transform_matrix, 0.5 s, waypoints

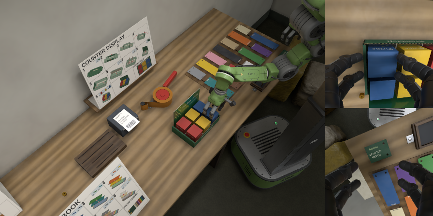R 344 -99 137, 0 0 -100, -10 100 0, 69, tips 18 -43 146, 18 42 146, -18 43 147, -18 -43 146. L 98 536 94, -6 12 -99, -43 89 13, 57, tips 18 37 146, 18 -36 146, -18 -36 146, -18 37 146. Base. Camera -501 1047 1272, 51 -20 -84, -38 -92 -1
right matrix: -0.995 -0.100 0.005 0.344 -0.100 0.995 -0.004 -0.099 -0.004 -0.004 -1.000 0.137; gripper: 0.069; thumb: 0.018 -0.043 0.146; index: 0.018 0.042 0.146; middle: -0.018 0.043 0.147; ring: -0.018 -0.043 0.146
left matrix: -0.899 -0.434 -0.055 0.098 -0.437 0.892 0.118 0.536 -0.002 0.130 -0.991 0.094; gripper: 0.057; thumb: 0.018 0.037 0.146; index: 0.018 -0.036 0.146; middle: -0.018 -0.036 0.146; ring: -0.018 0.037 0.146
base: 0.000 0.000 0.000

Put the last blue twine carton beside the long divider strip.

right matrix: -0.995 -0.100 0.003 0.344 -0.100 0.995 -0.003 -0.099 -0.003 -0.003 -1.000 0.137; gripper: 0.070; thumb: 0.018 -0.042 0.146; middle: -0.018 0.043 0.146
left matrix: -0.899 -0.434 -0.055 0.079 -0.437 0.892 0.117 0.552 -0.002 0.129 -0.992 0.180; gripper: 0.058; index: 0.018 -0.038 0.147; middle: -0.018 -0.038 0.147; ring: -0.018 0.037 0.147
